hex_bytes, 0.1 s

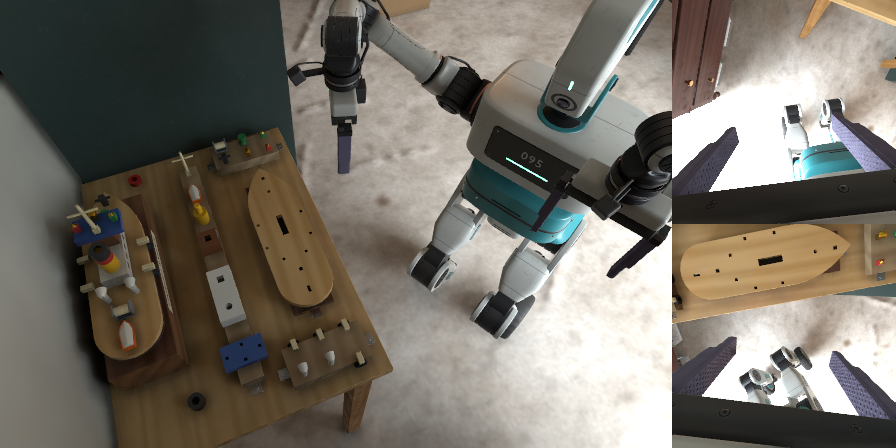R 12 728 675, 0 100 1, -7 -1 100, 128. L 415 681 395, 0 100 0, -76 0 66, 128. Base. Camera 1011, 0 84 54, 100 0 0

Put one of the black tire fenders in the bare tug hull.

8008008008008008000008008008008008008000008F7806876
